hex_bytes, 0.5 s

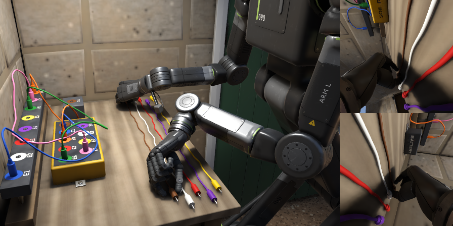R -172 447 1110, -25 60 76, -95 0 -31, 10, tips 14 29 125, 15 65 126, 6 43 74, -10 40 66, -22 39 59. L 7 448 564, 26 60 -76, 95 0 33, 11, tips 14 -28 125, 15 -65 125, 6 -43 74, -10 -40 66, -21 -39 60. Base. Camera 460, 1 41 91, 100 -2 0

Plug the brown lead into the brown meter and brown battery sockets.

800800800800800800FE980187F7FD804787802800800800800800800800800800800800800800800800FFF7FC7937FE80985E804800800800800800800800800800800800800
